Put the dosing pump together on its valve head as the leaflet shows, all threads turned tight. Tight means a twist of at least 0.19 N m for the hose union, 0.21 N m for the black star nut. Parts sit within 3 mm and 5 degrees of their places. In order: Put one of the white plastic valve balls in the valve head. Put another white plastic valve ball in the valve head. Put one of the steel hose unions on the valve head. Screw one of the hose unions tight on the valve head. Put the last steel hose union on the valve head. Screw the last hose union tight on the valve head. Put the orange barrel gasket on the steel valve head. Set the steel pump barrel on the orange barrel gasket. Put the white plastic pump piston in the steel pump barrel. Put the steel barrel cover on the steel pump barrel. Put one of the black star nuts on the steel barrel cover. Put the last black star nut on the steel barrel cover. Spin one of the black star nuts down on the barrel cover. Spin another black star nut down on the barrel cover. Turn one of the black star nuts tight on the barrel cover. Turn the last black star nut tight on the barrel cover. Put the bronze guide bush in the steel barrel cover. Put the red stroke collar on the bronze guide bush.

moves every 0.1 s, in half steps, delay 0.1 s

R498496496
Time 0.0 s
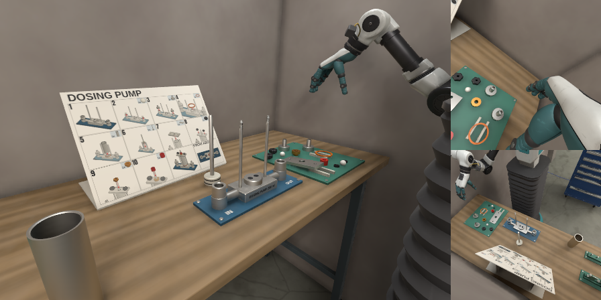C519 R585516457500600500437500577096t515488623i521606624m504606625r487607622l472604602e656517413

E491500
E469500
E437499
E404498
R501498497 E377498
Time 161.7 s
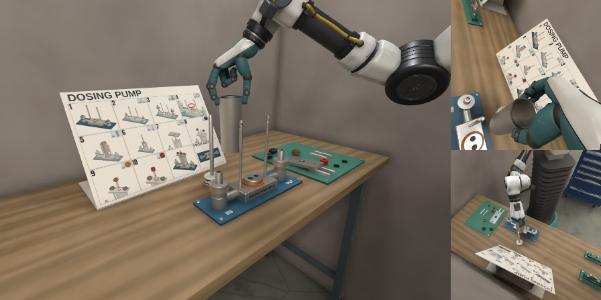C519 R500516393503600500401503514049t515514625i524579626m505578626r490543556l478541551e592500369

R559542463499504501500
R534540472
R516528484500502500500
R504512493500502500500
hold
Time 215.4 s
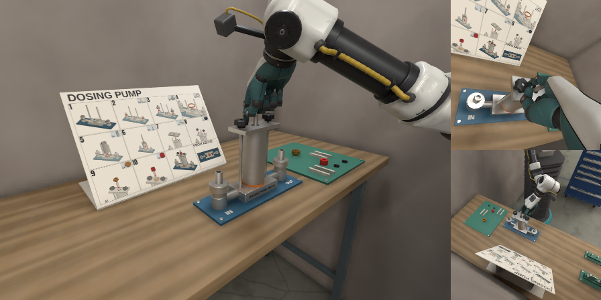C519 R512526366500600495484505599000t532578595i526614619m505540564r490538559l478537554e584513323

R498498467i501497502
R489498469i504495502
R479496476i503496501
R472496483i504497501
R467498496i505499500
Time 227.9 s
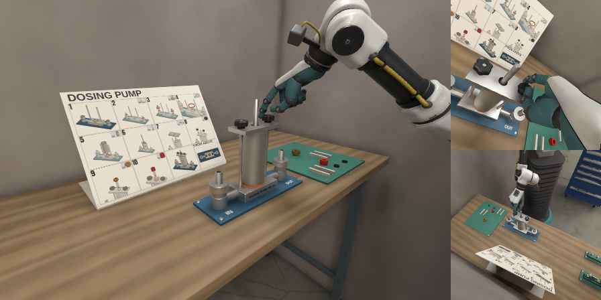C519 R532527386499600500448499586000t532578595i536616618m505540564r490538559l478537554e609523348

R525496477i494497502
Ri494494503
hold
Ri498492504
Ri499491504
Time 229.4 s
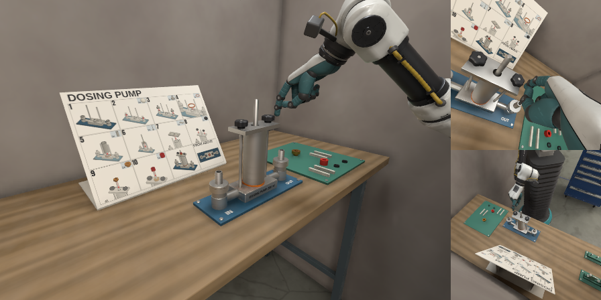C519 R538523384499600500449499586000t532578595i529607622m505540564r490538559l478537554e613524348

R500478497
hold
hold
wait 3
R497498500
hold
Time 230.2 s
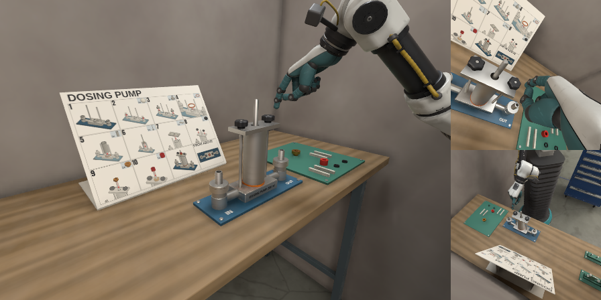C519 R538520384500600500449500586000t532578595i529610621m505540564r490538559l478537554e610523349

hold
hold
hold
Rt500494508i499499501m500499505
Rt497473524i497498502m500499522r500501501l501501501
Rt491444531i496497503m500526553r500501503
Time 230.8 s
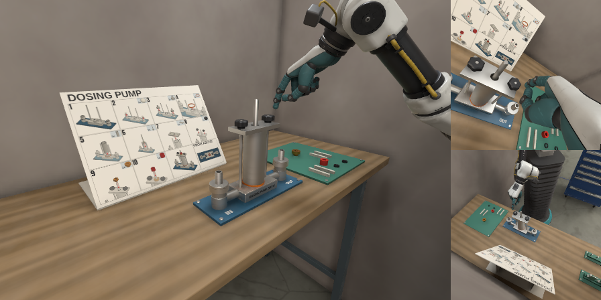C519 R537520384500600500449499586000t532575599i528610622m505539567r490538559l478537554e610523349

Rt485423520i496496502m501559554r500502506l501501503
Rt486443507m501558535
Rt490462497m501538509
Rt496483496m500519500l500500501
Rr500501502l500500501
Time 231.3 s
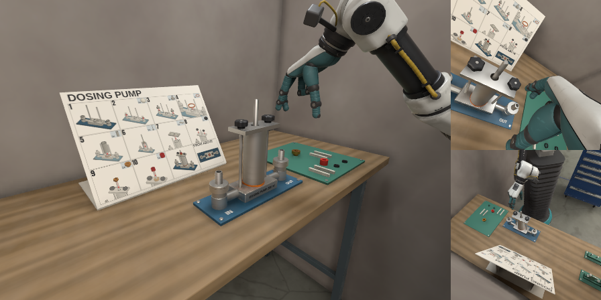C519 R537520384500600500449500586094t516493625i524605624m506598626r490540565l479538557e610523349

hold
R500494497t500509501i500494501m500494500l501501502
R497484500500494500500t500517501i500488501m500488500
R492470503500486500500t500516501i500489500m500488500
R482460510499474501500t499513500i500493499m500488500
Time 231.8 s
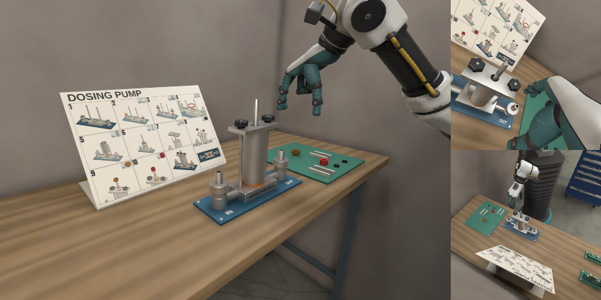C519 R537520384500600500448500586087t516497624i524598627m506600625r490541566l479539559e609523350

R470458519499460501500t499514500i500492499m500488500
R461468526497444503500t500514500i500489500m500488500
R453478530497434503500t500506500i500489500m500488500
R453494527497430503500t500503500i500488500m500489500
R459504521496430504500t500502500i500495500m500495500
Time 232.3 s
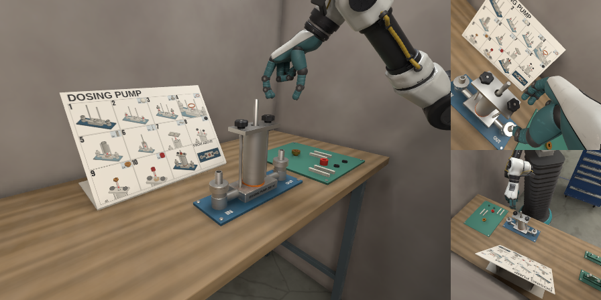C519 R529512390499600499420500560049t515517624i524582626m506581625r490541566l479539560e611514368

R468512513496436504500i500495500m500496500
R479516507497446503500t500499500i500499500m500499500
R486518503499460501500t500504499i500496499m500496499r500500499l500500499
R494516500499474501500t500500499i500499500m500499500l500500499
R497510497499486501500t501506499i500496499m500497499
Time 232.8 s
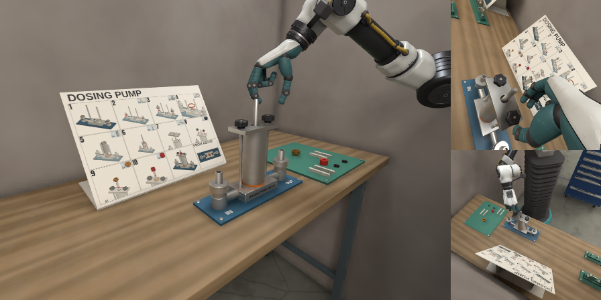C519 R521516394500600496401500512038t515520624i524573625m506572625r490541566l479539559e616504382

Rt500499500i500501500m500501500l500500501
Rt500504500i500499500m500499500l501500500
R501496499t500499501i500501501m501502501l500500501
Rt500499501
R500504497
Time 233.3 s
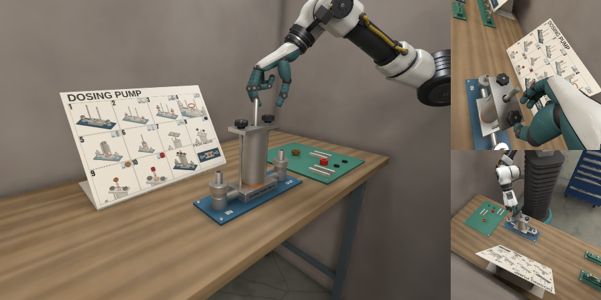C519 R521517394499600495400500508036t515522624i524573626m506572625r490541566l479539559e617504383

R500518497
R500528497
R500530497
R500528497
R500524497
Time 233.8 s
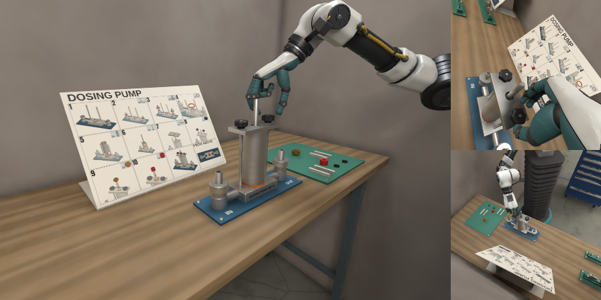C519 R521523394500600495400500508038t515520625i524573626m507573626r490541566l478539560e618506381

R500516497
hold
R501500499
hold
hold
Rt500507500i500493500m500493500
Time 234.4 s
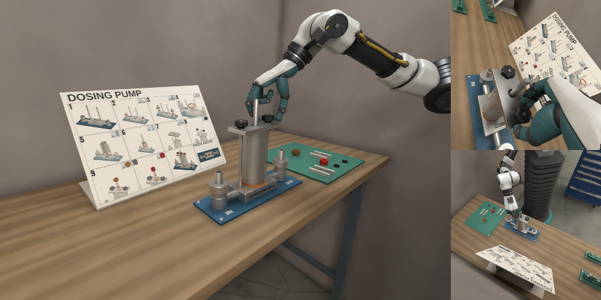C519 R521526394499600495400500508038t515520625i524573626m507573626r490541566l479539560e619507380

Rt500513500i500487500m500487500
Rt500513500i500488500m500487500
Rt501508498i499496498m499497498l500500499
R501498496t502520493i498492496m499493495r500500498l501500497
Rt503530488i498487495m499488493r500500497
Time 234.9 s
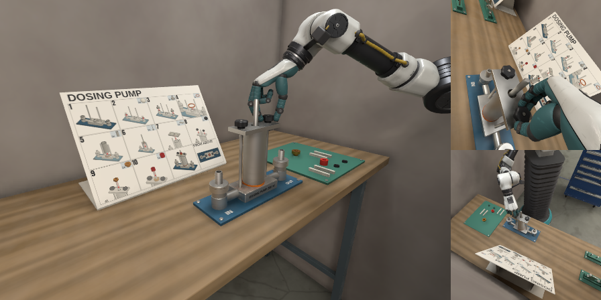C519 R521526394499600495400500508024t515527625i524565626m506566626r490541566l478539559e619507380

Rt503530488i498486495m499487494r500500497l501501497
R500494497501502501500t504531488i498485495m499486494r500500497l501500497
Rt504530487i498484494r500500497l500500498
R500494497500506500500r500500497l500500498
R500494497500510500500r500500497l500500498
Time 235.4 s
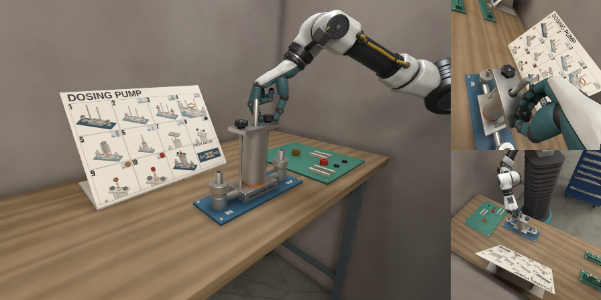C519 R521527394499600495400500509021t515529624i524565625m506566625r490540561l479539555e619507380

R500494497500518500500
R499494496500528500500i497485495r500501497l500501498
R499494496500544500500
R499494496501560501500
R499494496501568501500
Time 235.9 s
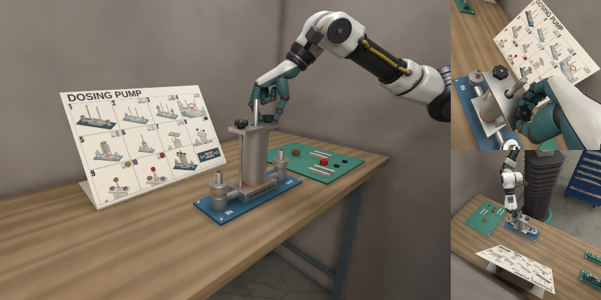C519 R521527394498600495406500534020t513529624i524564625m505564624r490541557l479540552e617511375

R499494496500572500500t506530488r499501499l500501499
R499494499500572500500
R499494499500572500500
R500494497501570499500
R500494497501570499500
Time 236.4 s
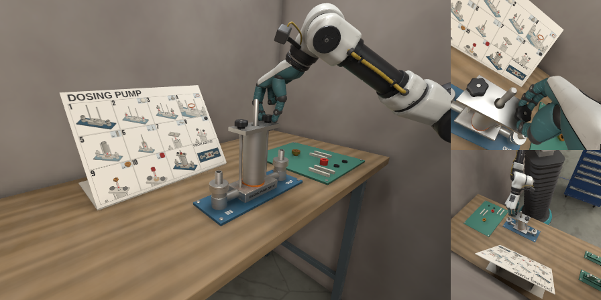C519 R521527394495600497442500581020t512529624i524564625m505565625r490542556l478541551e607518358

R500494497501570499500
R500494497500572500500t509530488i497485495r500501500
R500494497500572500500
R500494497500568500500
R500494497501544499500
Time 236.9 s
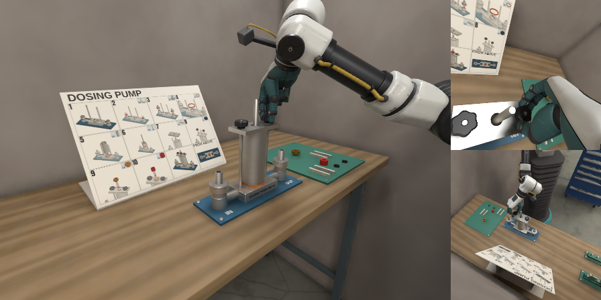C519 R521527394495600499492500600020t512529623i524564625m505565625r490542556l478541551e593516345

R500494497501520499500
hold
hold
R501494499500500500500t509523492i498488496m500490496
R501494499500498500500t503508498i499496499m500496499
R501494499500496500500t500499500i500501500m500501500
